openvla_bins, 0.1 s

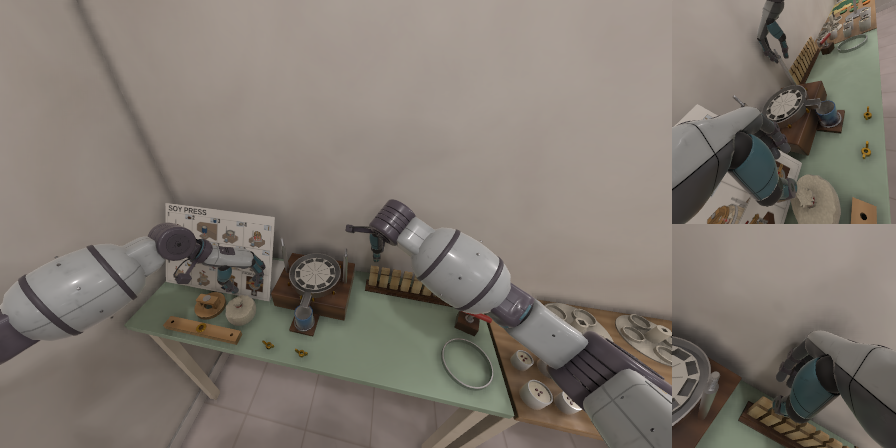R 135 92 790, 0 77 64, 21 -63 75, 24, tips 22 36 153, 33 80 154, 9 80 154. L -281 186 746, 0 78 63, -85 33 -41, 44, tips 21 -26 153, 34 -90 154, 9 -91 155. Base. Head 6 38. Camera 743, 0 -79 -62

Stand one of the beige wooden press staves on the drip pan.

129 135 134 127 128 130 52 128 128 128 128 128 128 128 128 128 128 128 128 128 128 128 94 128 128 128 128 128 128 128 128 128 128 128 128 128 128
